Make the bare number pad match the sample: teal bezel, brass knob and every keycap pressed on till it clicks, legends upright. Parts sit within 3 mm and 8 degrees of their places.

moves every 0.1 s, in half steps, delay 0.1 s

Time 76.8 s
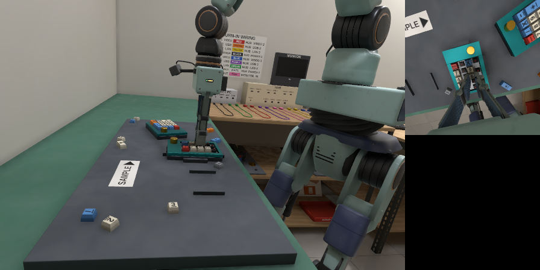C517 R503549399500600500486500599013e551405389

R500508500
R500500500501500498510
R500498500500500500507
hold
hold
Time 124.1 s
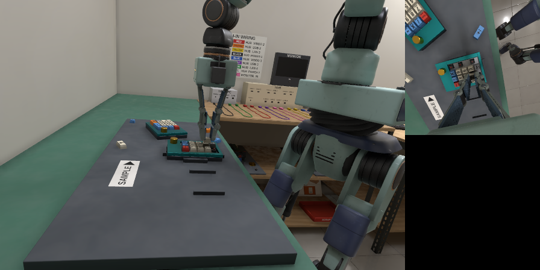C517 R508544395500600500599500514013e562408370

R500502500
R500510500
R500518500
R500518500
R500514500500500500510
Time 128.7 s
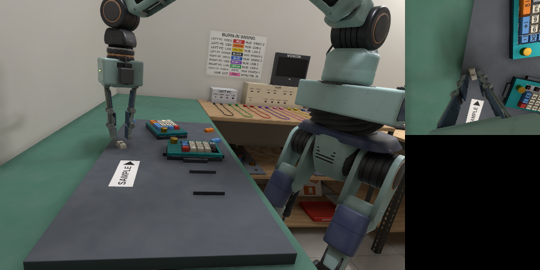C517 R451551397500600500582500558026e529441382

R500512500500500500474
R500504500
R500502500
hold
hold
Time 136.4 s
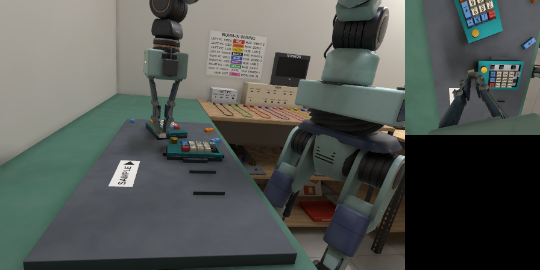C517 R481543395499600500592501538013e548419373

R620504491502526496500
R607504492501524498500
R578506495499516497500
R549504496499510497500
R522504498
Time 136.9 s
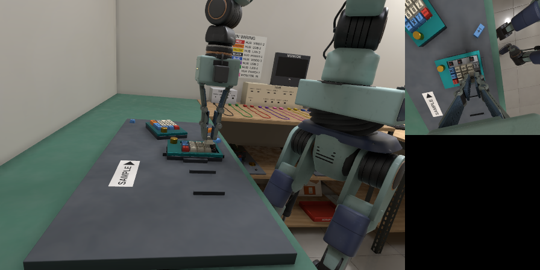C517 R510543394499600500599501517013e564407370

R506502500501502498500
hold
hold
R498510499
R498520499500498500500
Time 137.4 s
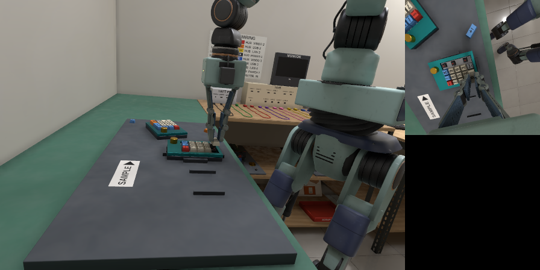C517 R513544393500600500599500514013e565406370

R498522499
R498516499499500502510
R500508500499500502507
hold
hold
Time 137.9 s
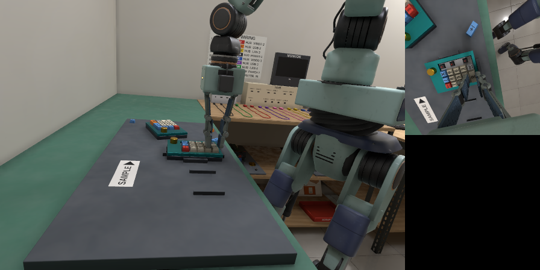C517 R513548393500600500599500515022e563409370

R500500500
R500496500
R500494500
hold
hold
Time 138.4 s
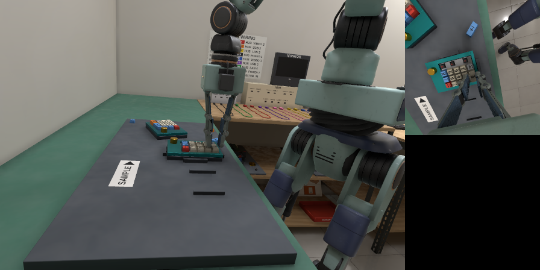C517 R513547393500600500599500515020e563408370

hold
R500500500500500500481
hold
hold
hold
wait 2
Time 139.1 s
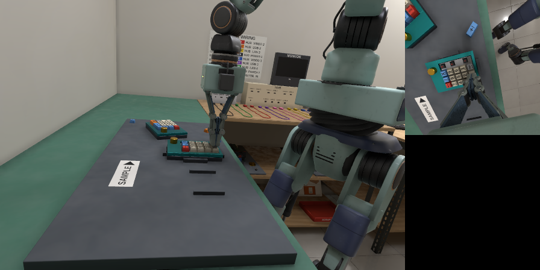C517 R513547393500600500599500515000e563408370

R500502500
R500506500
R500512500
R500518500
R500516500
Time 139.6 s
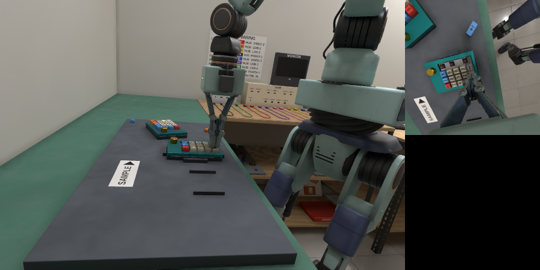C517 R513549393500600500599500515000e562409370

hold
hold
R497496501
R492480508501500498520
R475474524
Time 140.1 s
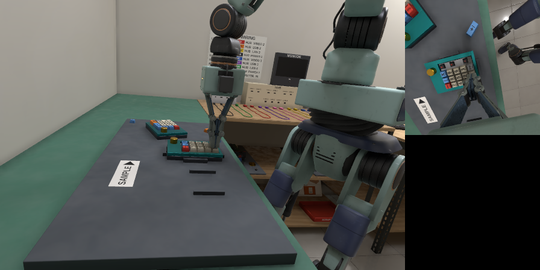C517 R512548393500600500599500515000e562409370

R455482540e477510510
R434494560e453524515
R420498573500502500500
R414498577
R413500579501502503500
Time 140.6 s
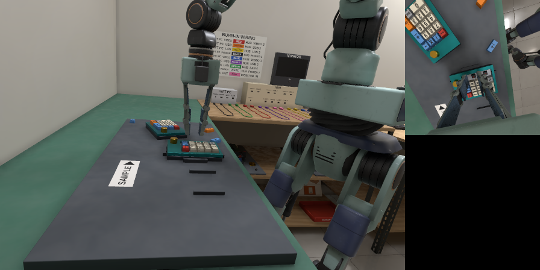C517 R496545408501600500599499514026e553412374

R416500578
R413498579
R413500579
R413500579e443552550
R413498581501502503500
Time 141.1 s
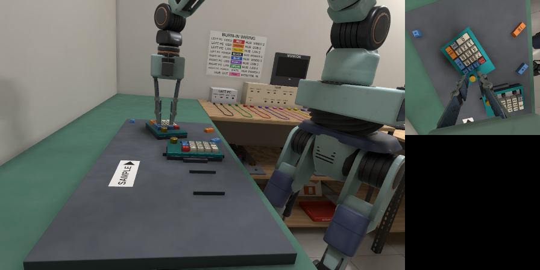C517 R473545429501600500599499513026e536423387

R413500579
R413500581
R416504578499502502500
R418512574
R424520570
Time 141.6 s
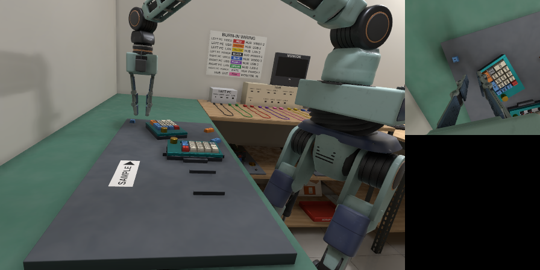C517 R450545451501600500599499512026e521440406

R444522553
R464516530
R479508513
hold
hold
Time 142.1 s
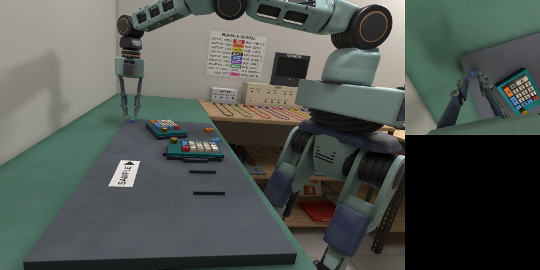C517 R440550461501600500599499512026e516456424

hold
hold
R506506500
R512512503
R509516504
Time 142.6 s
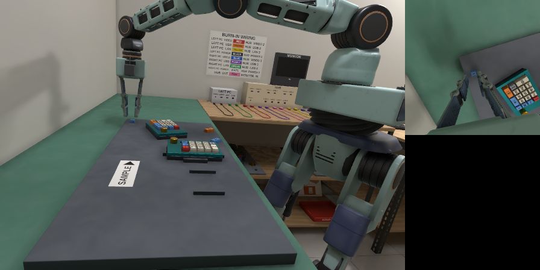C517 R441550461500600500599500512026e516456423

R503516503
R500516500
R500512500502502501474
hold
R500502500500500500500
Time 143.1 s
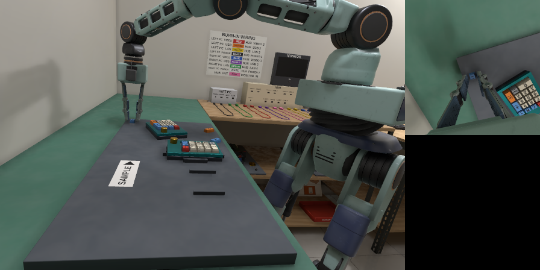C517 R441554461500600500599500511026e516457422

hold
hold
hold
hold
hold
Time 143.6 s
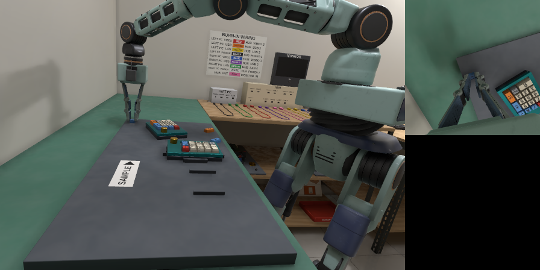C517 R441554461500600500599500511014e516457423

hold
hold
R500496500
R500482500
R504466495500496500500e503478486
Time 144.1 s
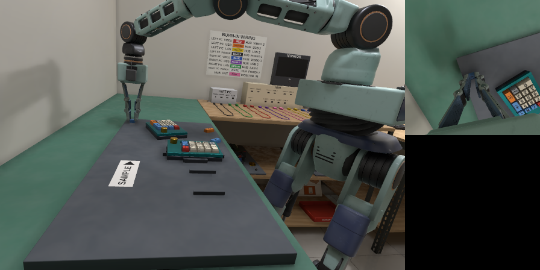C517 R441554461500600500599500511013e516457423

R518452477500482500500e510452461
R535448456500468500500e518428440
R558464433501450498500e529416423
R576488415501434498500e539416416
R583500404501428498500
